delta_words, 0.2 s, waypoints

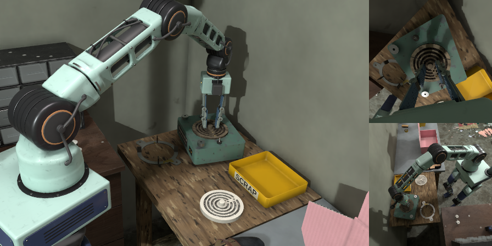R 127 681 1172, -1 100 0, 100 1 9, 32. Base. Camera 792, 2 51 86, 100 -5 0

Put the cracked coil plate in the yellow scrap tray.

R down 5 tipaway 0 B499500500
